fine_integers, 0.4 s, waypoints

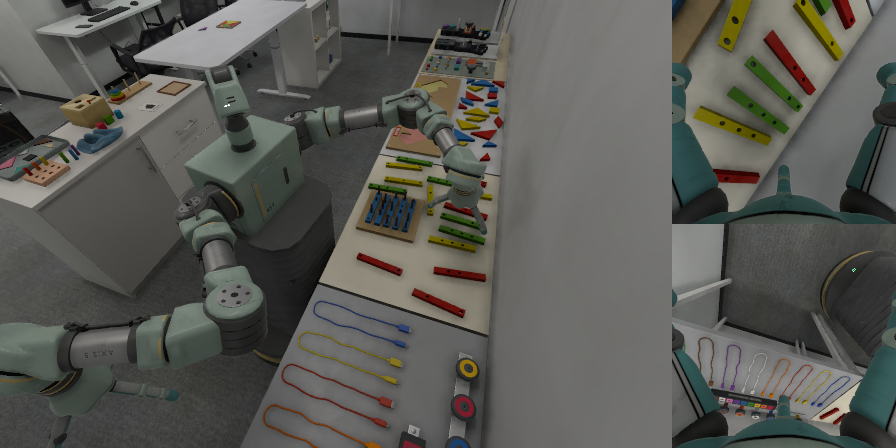R 165 -587 197, 0 0 -100, 0 100 0, 142, tips 0 -108 127, 96 55 129, -96 55 129. L 597 289 117, 8 47 -88, 16 87 47, 142, tips 0 101 134, 88 -51 134, -88 -51 134. Base. Camera 621 -488 838, -36 55 -75, 87 49 -5
16470,-58739,19681,1,-31396,-26,14210,0,-10808,12741,9569,5523,12870,-9569,5522,12870,59714,28927,11689,2715,29962,7565,14210,0,10147,13409,8768,-5075,13423,-8787,-5086,13412,0,0,0

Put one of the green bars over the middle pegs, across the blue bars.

16470,-58760,19668,1,-31396,-45,14210,0,-10879,12674,9590,5544,12844,-9591,5542,12844,61657,28768,9902,-956,30467,8245,14210,0,10137,13415,8749,-5067,13372,-8776,-5090,13421,-3,-12,-3
